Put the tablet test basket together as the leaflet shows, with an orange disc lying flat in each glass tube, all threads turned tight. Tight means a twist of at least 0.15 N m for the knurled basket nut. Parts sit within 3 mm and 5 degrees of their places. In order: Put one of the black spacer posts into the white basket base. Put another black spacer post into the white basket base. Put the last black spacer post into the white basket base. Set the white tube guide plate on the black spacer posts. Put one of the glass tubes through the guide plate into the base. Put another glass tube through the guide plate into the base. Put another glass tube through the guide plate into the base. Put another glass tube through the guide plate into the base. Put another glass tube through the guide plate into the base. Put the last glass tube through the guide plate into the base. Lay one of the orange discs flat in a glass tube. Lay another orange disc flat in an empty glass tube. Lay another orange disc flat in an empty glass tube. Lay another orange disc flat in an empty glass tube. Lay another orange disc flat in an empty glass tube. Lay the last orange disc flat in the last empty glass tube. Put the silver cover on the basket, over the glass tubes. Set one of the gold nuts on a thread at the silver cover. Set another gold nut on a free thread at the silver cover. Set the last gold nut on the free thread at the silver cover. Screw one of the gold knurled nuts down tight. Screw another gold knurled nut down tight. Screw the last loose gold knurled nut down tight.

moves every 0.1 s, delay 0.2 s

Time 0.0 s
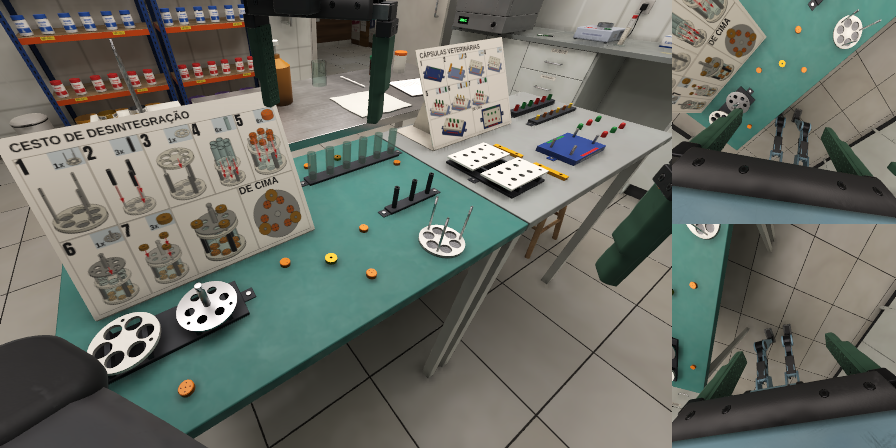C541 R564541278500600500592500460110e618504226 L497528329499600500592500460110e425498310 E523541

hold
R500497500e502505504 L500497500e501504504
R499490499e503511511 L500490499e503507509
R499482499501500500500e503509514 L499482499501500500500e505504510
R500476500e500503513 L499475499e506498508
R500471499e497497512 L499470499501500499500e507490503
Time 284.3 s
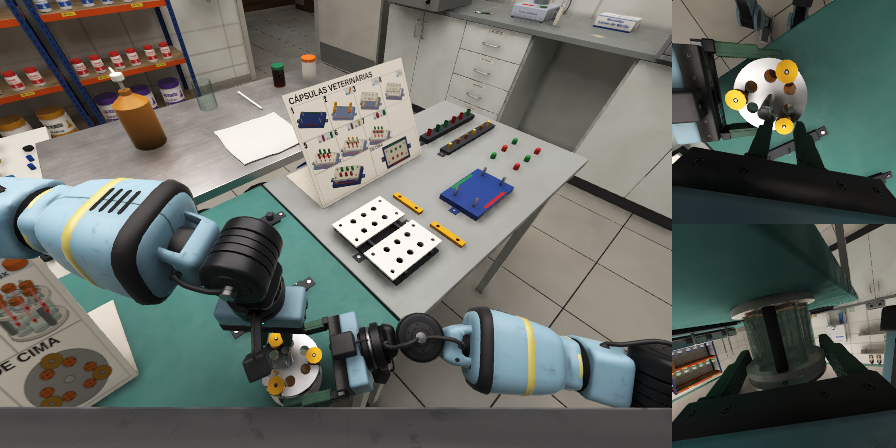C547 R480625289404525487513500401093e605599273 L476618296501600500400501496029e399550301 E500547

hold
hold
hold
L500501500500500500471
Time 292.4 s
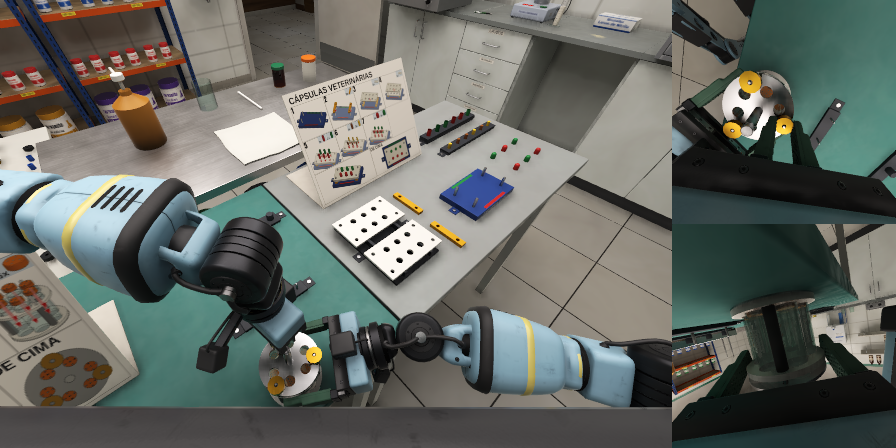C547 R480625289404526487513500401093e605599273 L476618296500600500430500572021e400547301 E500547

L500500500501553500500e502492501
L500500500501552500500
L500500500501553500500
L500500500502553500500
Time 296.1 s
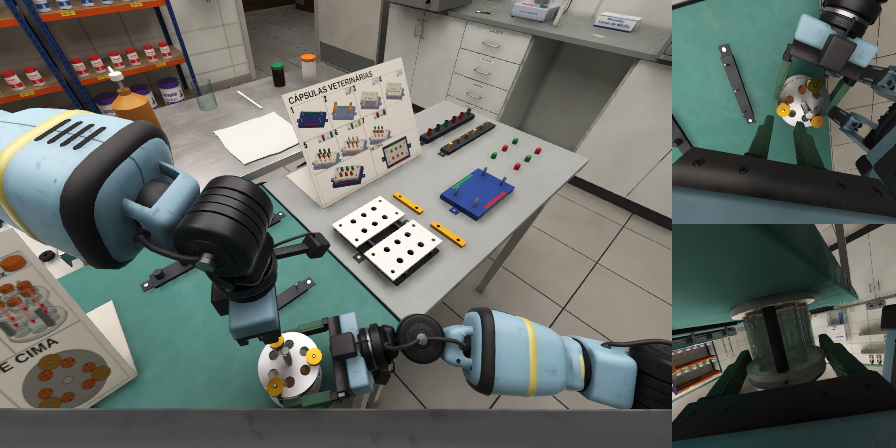C547 R480625288404526487513500401093e605599273 L476604296500600500523500403029e401527299 E500547

L500500500500500500540
L500500500500500500540
L500500500500500500534
hold
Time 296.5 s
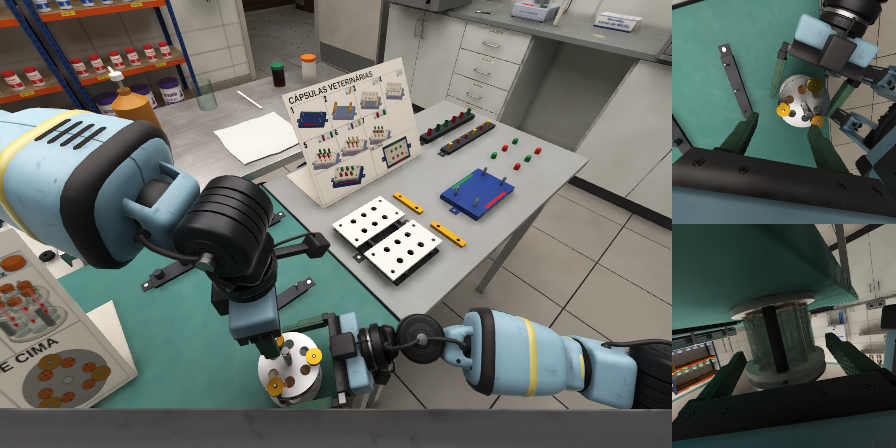C547 R480625288404525487513500401110e605599273 L476604296500600500523500403076e401527299 E500547

hold
L500493501
L500480501
L500466500500498499500
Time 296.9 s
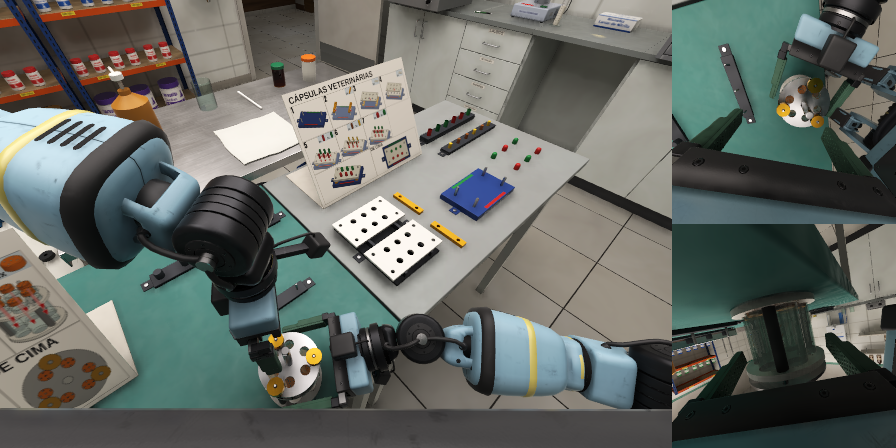C547 R480625288404525487513500401110e605599273 L476604296500600500523500403110e401527299 E500547

L499455499500495498500e491474486
L498450500500491496500
L498452500500487495500
L498462500499484493500
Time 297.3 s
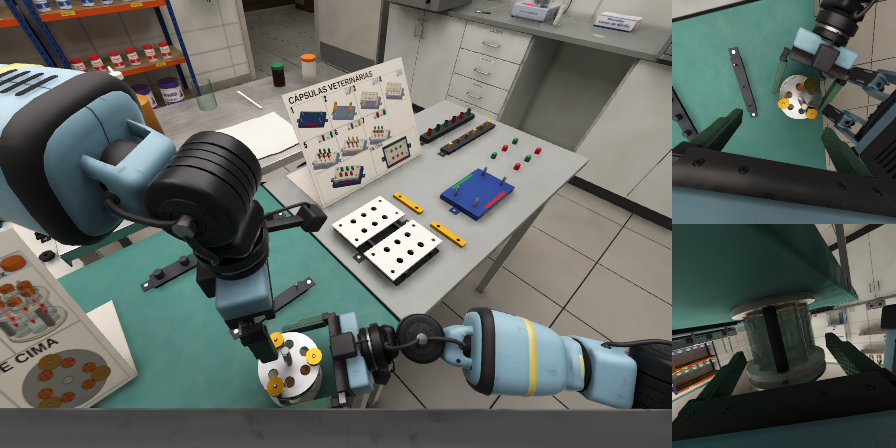C547 R480625288404525487513500401110e605599273 L476590296502600500527499404110e398519296 E500547

L498470501498483493500
R500500500 L498479501497484493500
L498484501497484492500e485498487
L498489501497484492500e485499487
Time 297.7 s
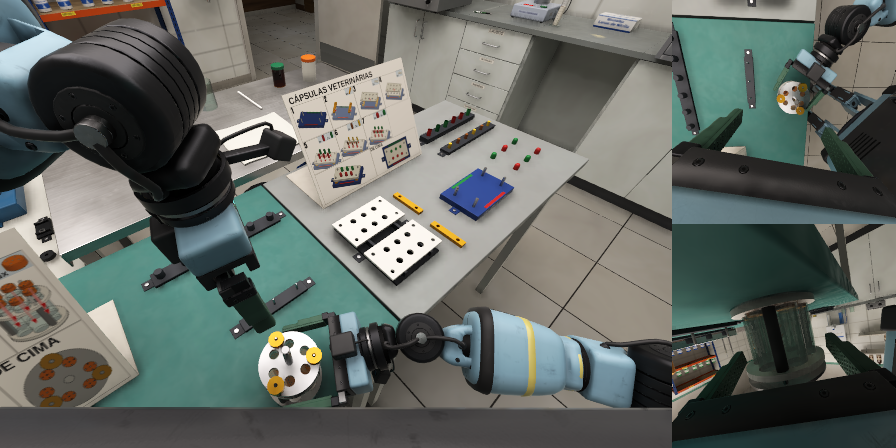C547 R480625289404525487513500401110e605599273 L475572296512599501548495412110e391513289 E500547

L498492500497484492500
L497494500496484492500
L497497501496484492500
L498498501495484493500
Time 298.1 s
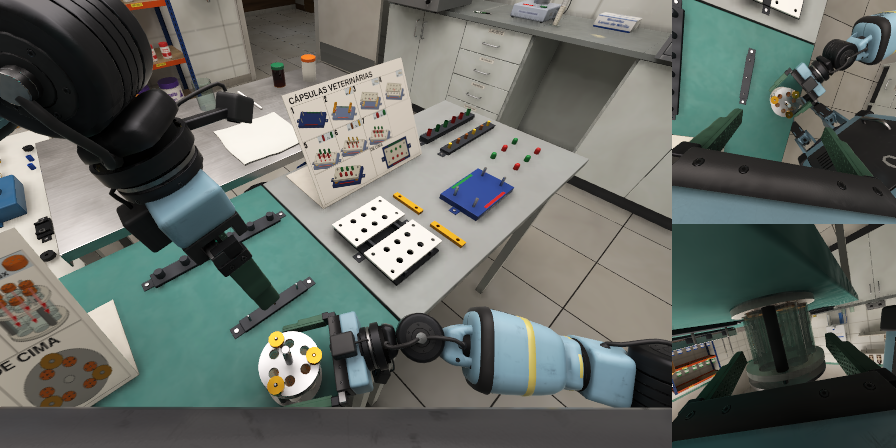C547 R480625289404525487513500401110e605599273 L474567297523597501567485427110e385513283 E500547

L498498501495484493500
L498499501494484492500
L498499500494485492500e486506488
L498499500494485492500
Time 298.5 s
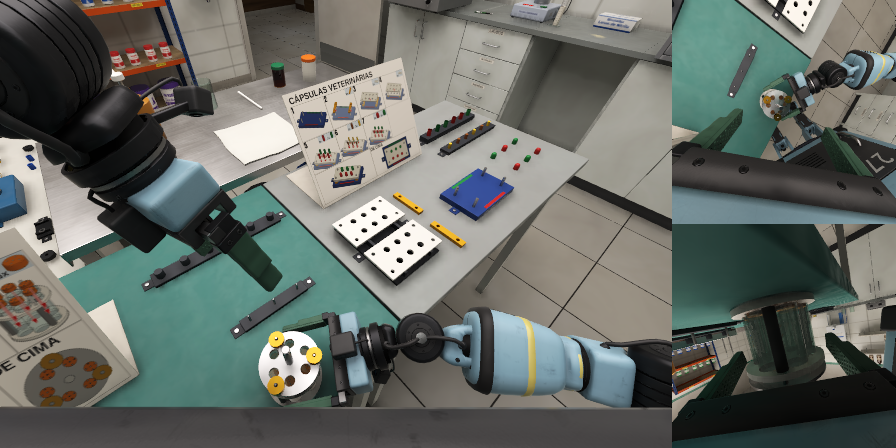C547 R480625289404525487513500401110e605599273 L473566297534594501580472447110e379517279 E500547

L498499500493485492500
L498499500492485492500
L497500501492485492500
L497499501492486492500
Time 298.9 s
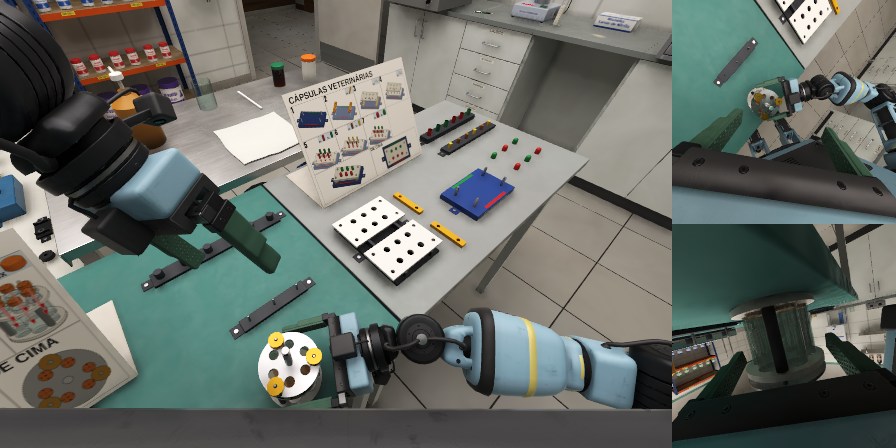C547 R480625288404525487513500401110e605599273 L472565297545589501585457470110e373520274 E500547

L498499500491486492500
R506498501 L498499499491487493500e491505488
R518495502 L498499499491487493500
R531492504 L499498499491487492500
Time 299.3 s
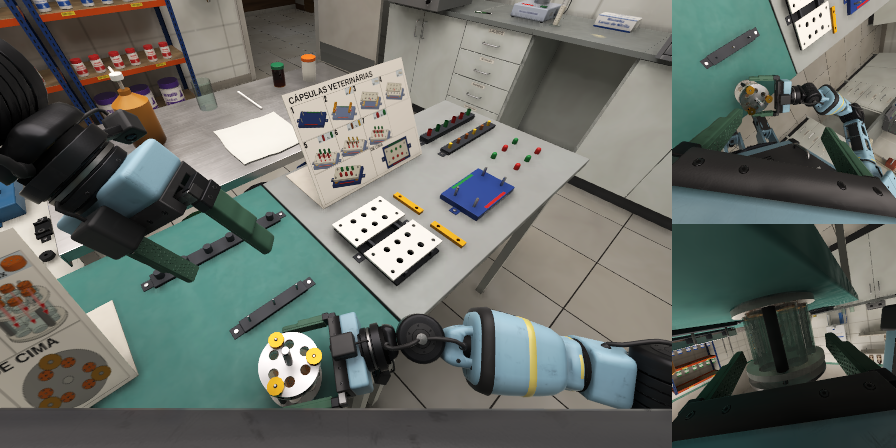C547 R480625288404526487513500401110e605599273 L471564297555583501583445496110e368524269 E500547

R542490505 L499500498489487492500
R535486505500500496500 L499499497489487492500
R515483502501500490500 L500498497489488492500
R499484500502499486500 L499499497489488492500
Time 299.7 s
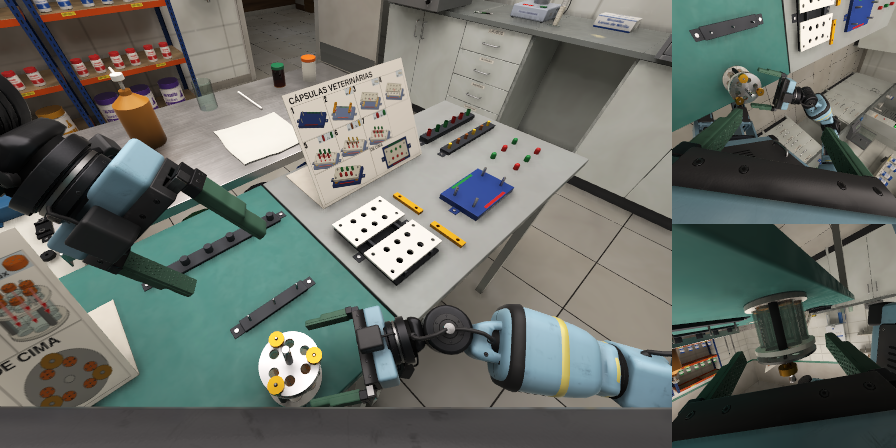C547 R492622290404526488513500401110e615596267 L470564297564577501575437521110e364528264 E500547

R495489500502499483500 L498500497488488492500
R496493499502500482500 L499500496488489492500
R497494499503500482500 L500500496488489492500
R497495500503500482500 L500501496488490492500
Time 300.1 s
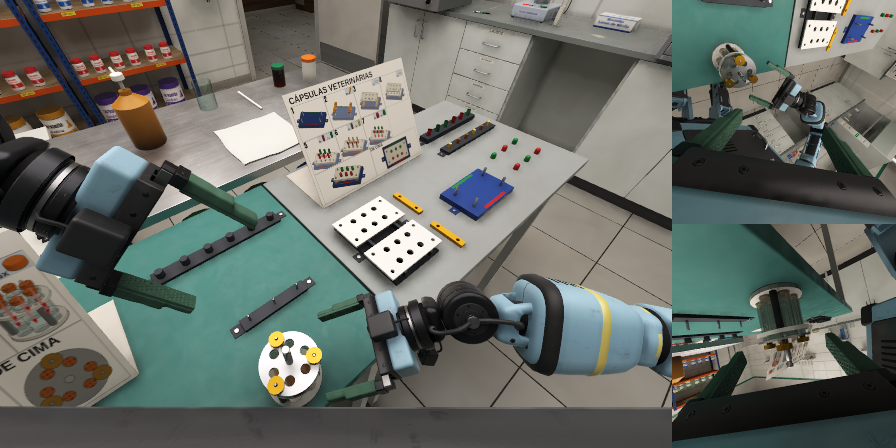C547 R495616291411544488513500401110e618581277 L470564296573569502561435546110e361531259 E500547

R497495501502500481500 L499502496487490492500
R497494500502500481500 L499503497486490492500
R498494500502500482500 L499504497487491492500
R498494500503500482500 L500506496487491492500
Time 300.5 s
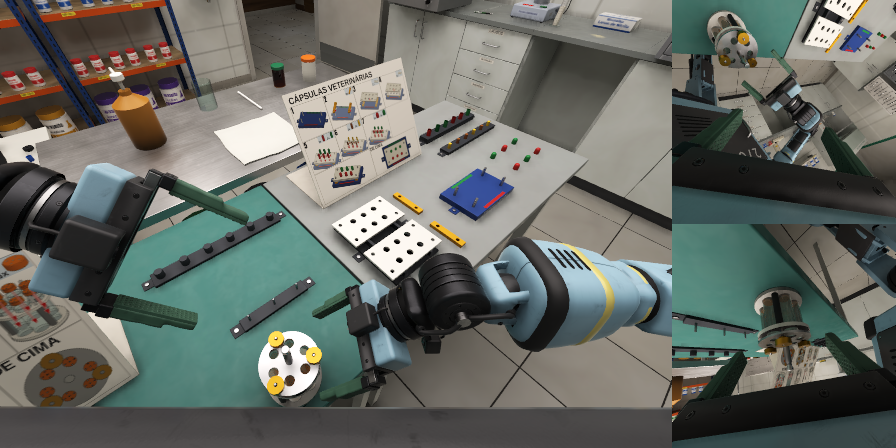C547 R494613291427568490513500401110e611573288 L470564294580560502544440567110e358536254 E500547

R498493499503500481500e468475526 L500508496486491492500
R498493499502500481500e466473524 L499510496486492492500
R498493500502500482500 L499512496485492492500
R498492500503500482500 L499514496485493492500
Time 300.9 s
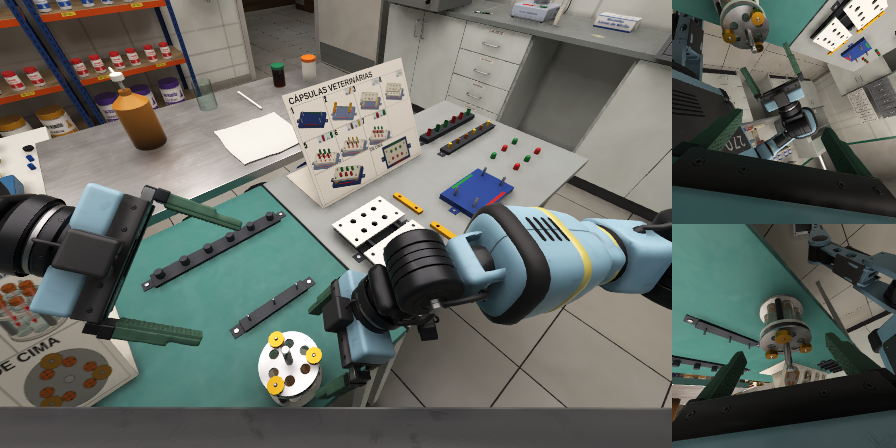C547 R493610290448585493513500401110e598563299 L470567292586550502526451583110e357540249 E500547

R499492499503500481500 L499518496485493492500
R499492500502500481500 L499524497485493492500
R499492500502500482500 L498529497485494492500
R499493500502500485500 L498537497485495493500
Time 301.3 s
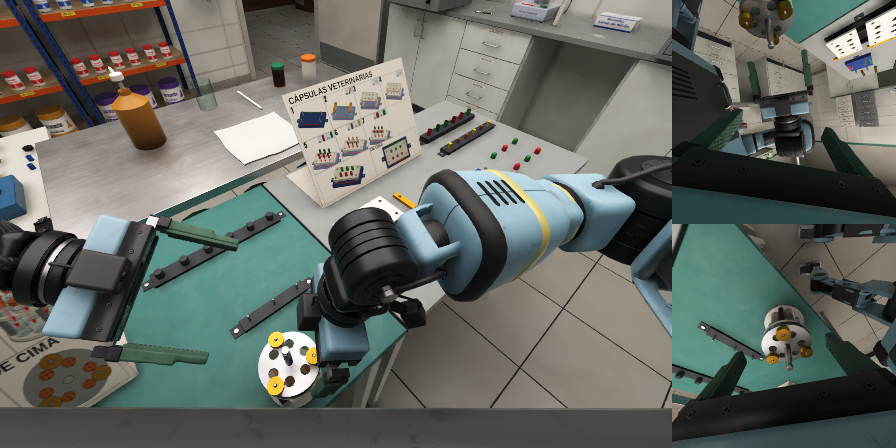C547 R492607290474597497513500401110e582553306 L469574290592540502511470595110e355544245 E500547

R499495500502500490500 L499545497487495494500e503511508
R500497500501500494500 L500551498489496495500
R500498500500500497500 L499553499492498496500
R500499500500500498500 L499551499495499498500
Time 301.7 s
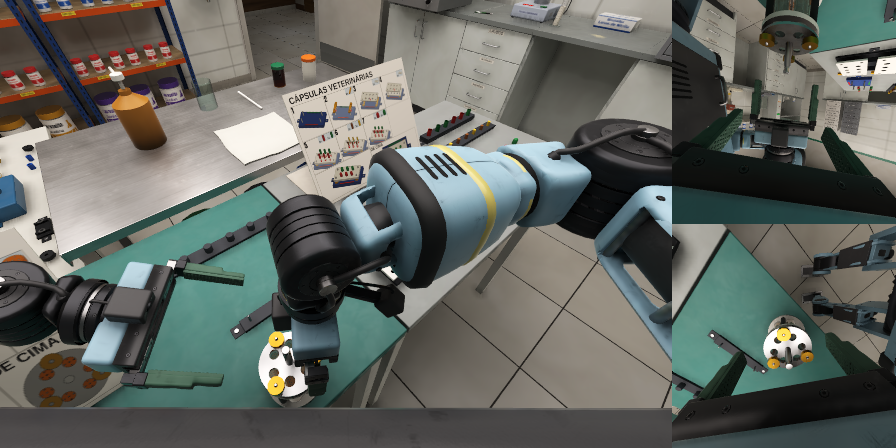C547 R492604290496600499513500401110e569545309 L469590289595530502500491600110e356549246 E500547

L500544500498499499500
R500500500 L500533500
L500519500
L500509501
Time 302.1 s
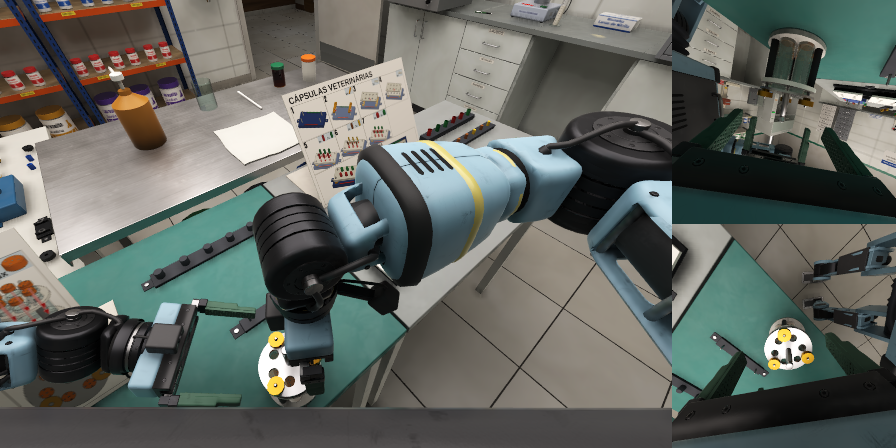C547 R492603290500600500513500401110e567544309 L469612288597525502498500600110e359558252 E500547

L500505500
L500503500
hold
hold
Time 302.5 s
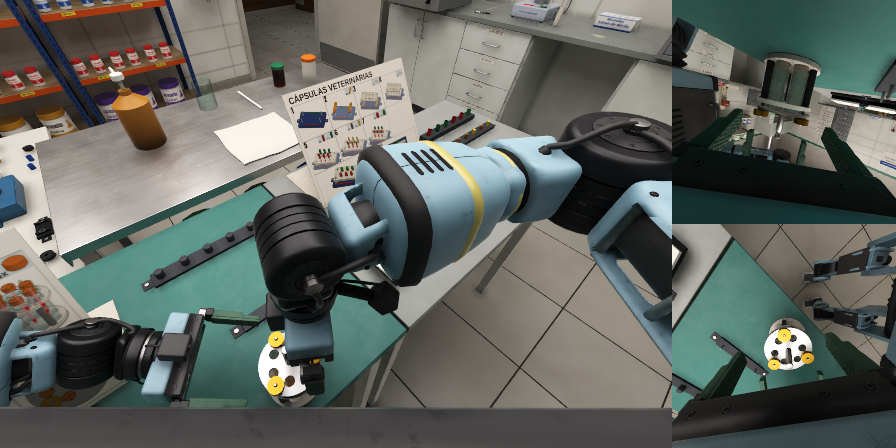C547 R492603290500600500513500401110e567544309 L469618288597525502498500600110e359561253 E500547

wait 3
R500500500500488500460 L506507500
R500500500500474500460 L513513499
R500500500500461500460 L519514499
R500500500500451500460 L521512500e511514517
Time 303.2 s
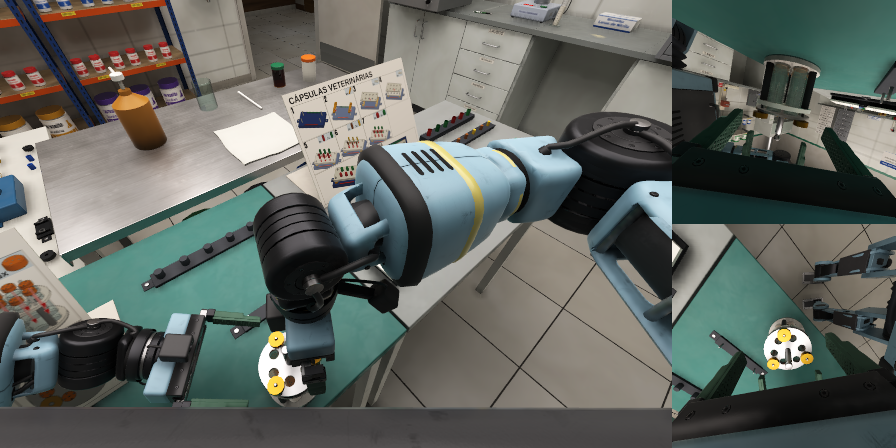C547 R492603290500600500520500402109e567544309 L470619288597526502498500600110e360562254 E500547

R500500500500446500460 L520510500
R500500500500445500463 L519507501
R500500500500445500500 L518505501
R500500500500446500500e500497500 L515504500
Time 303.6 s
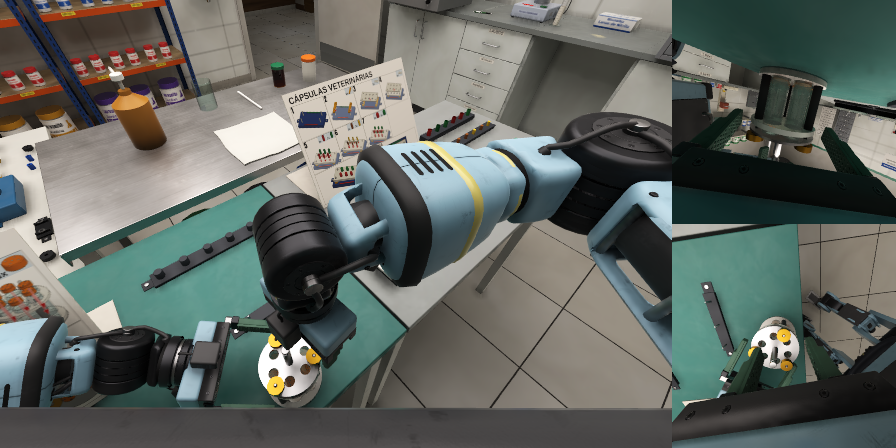C547 R492603290500600500578500438051e567544309 L478624288597525502498500600110e365569260 E500547

R500500500500446500500 L508502500
R500500500500445500500
R500500500500445500500
R500500500500446500500
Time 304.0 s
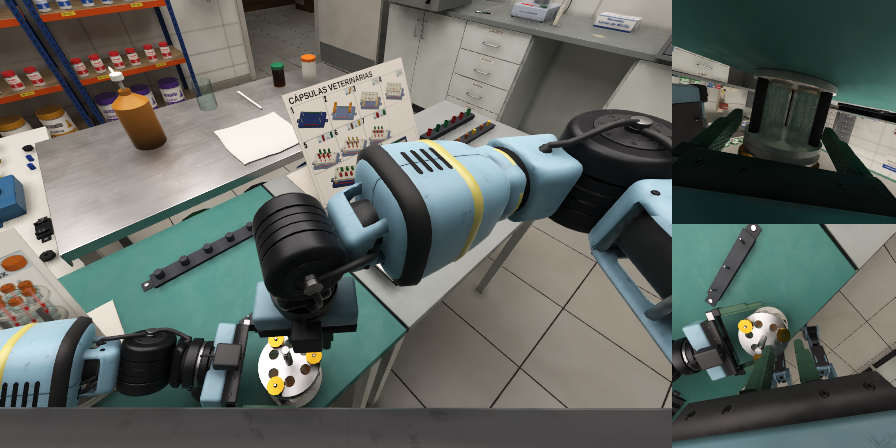C547 R492603290500600500599500516029e566543309 L485626288597526502498500600110e368573264 E500547

R500500500500445500500 L500500500
R500500500500445500500
R500500500500445500500
R500500500500449501500
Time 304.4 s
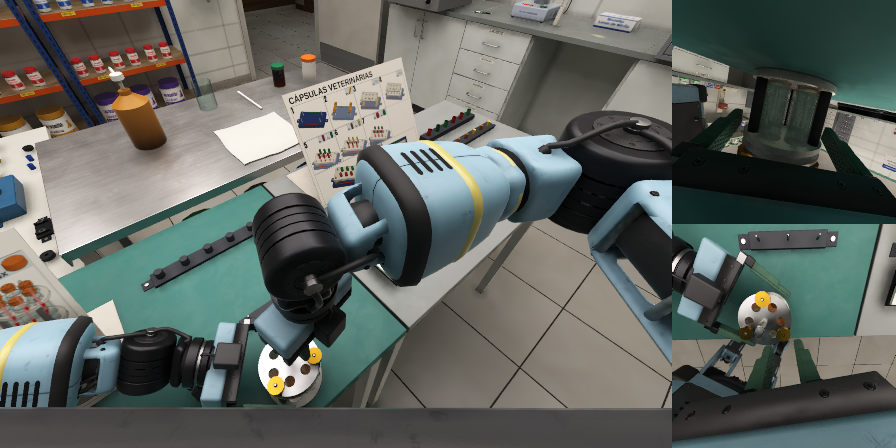C547 R492603290500600500555500584029e566544309 L485626288597526502498500600110e368573264 E500547

R500500500500468501500
hold
hold
hold
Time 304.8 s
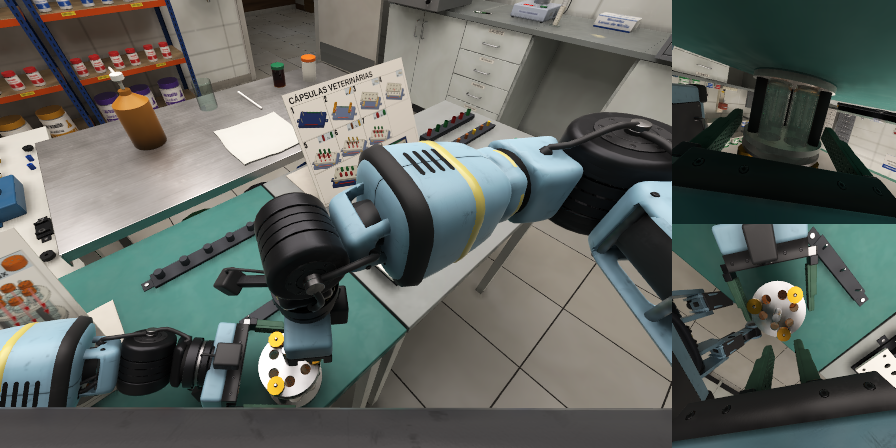C547 R492603290499600500489500599029e567544309 L485626288597526502498500600110e368573264 E500547

L500500500500500500460
L500500500500500500460
L500500500500500500460
L500500500500500500460
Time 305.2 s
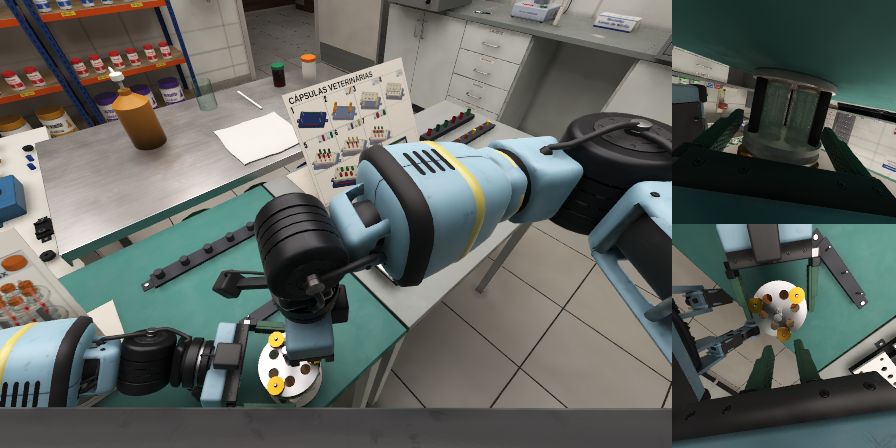C547 R492603290499600500488500599029e567544309 L485626288597526502498500600100e368573264 E500547

L500500500500500500490
L500500500500500500490
L500500500500500500490
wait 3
R499507500
R499514499500501500500
R500517499e498505500
R500516500e498504500
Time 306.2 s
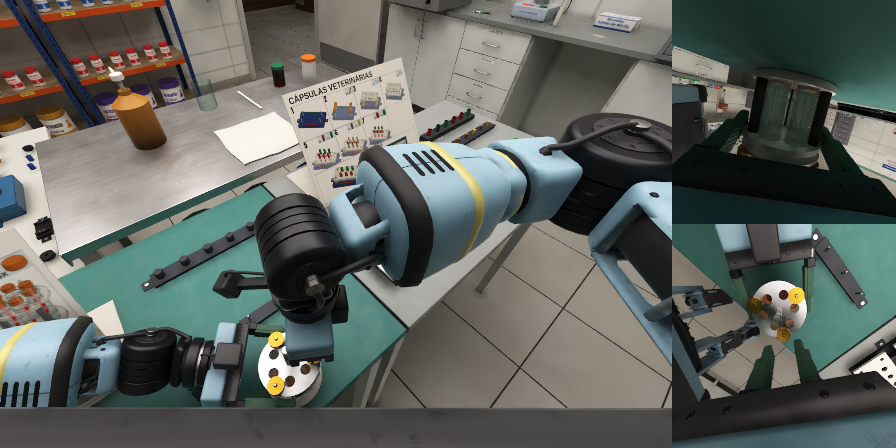C547 R492604290499600500488500599029e567545309 L485626288597526502498500600094e368573264 E500547

R500515500e498507500
R500515499e499509500
R500513500e499508499
R500510500
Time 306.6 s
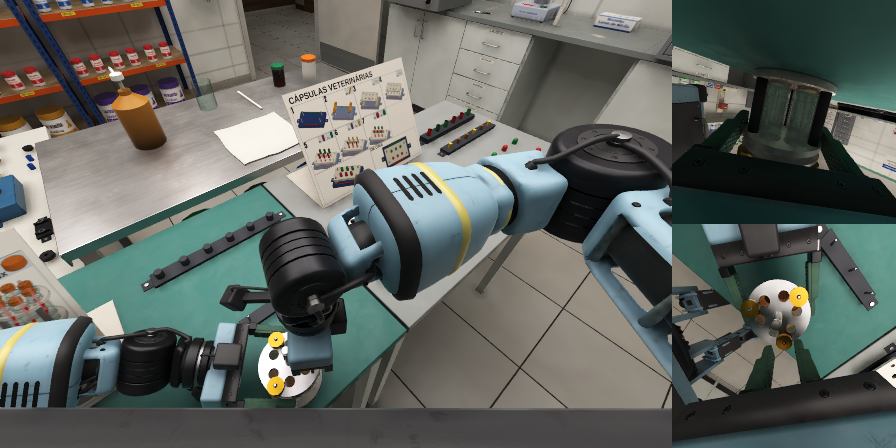C547 R492611290500600500489500599029e566548309 L485626288597526502498500600094e368573264 E500547

R500507500
R500505500
R500502500
R500501500
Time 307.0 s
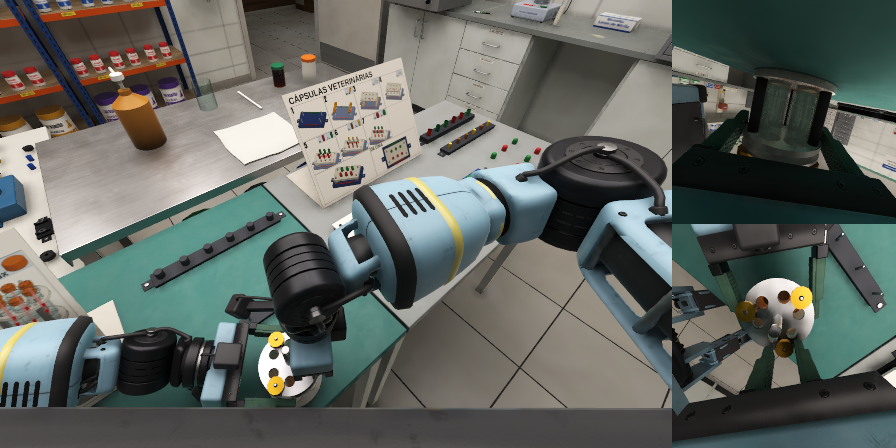C547 R492616290499600500489500599029e566551309 L485626288597526502498500600094e368573264 E500547

hold
hold
R500500500500511500472
R500500500500524500500
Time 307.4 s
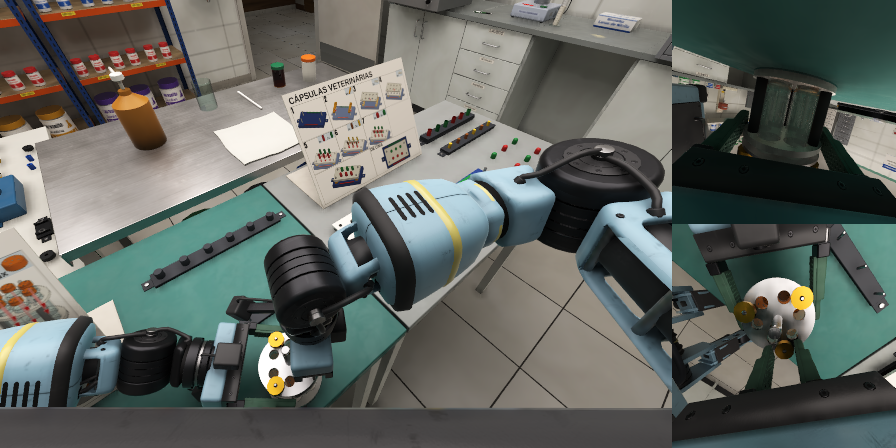C547 R492617290499600500489500599029e566551309 L485626288597526502498500600094e368573264 E500547

R500500500500538500500
R500500500500548499500
R500500500500552500500
R500500500500553500500
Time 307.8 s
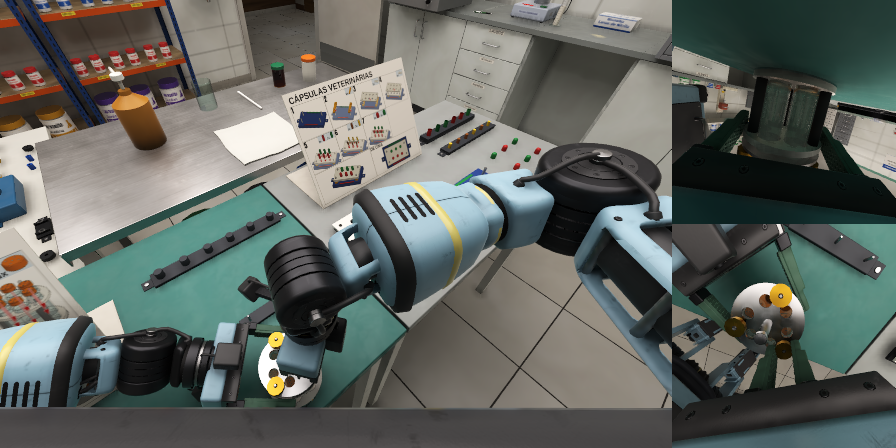C547 R492617290500600500532500595021e566552308 L485626288597526502498500600094e368573264 E500547

R500500500499554500500
R500499500499554500500
R500500500500554500500
R500499500500553500500
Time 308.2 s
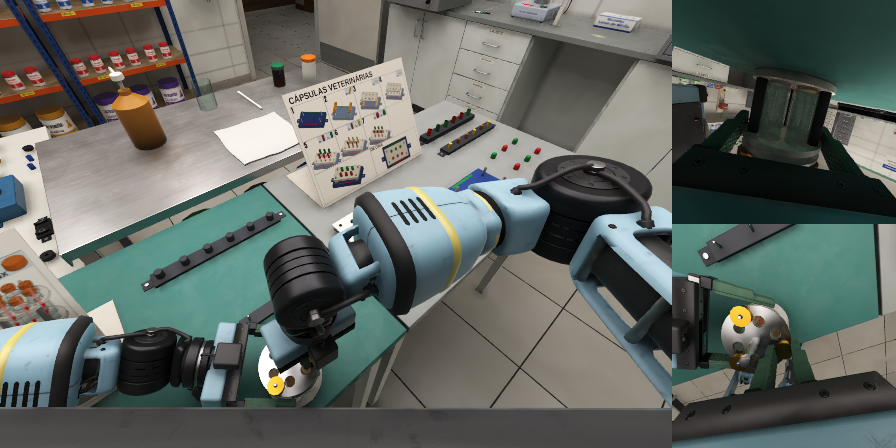C547 R492617290500600500591500542021e566556308 L485626288597526502498500600094e368573264 E500547

R500499500499553500500
R500499500499553500500
R500499500500553500500
R500499500500553500500
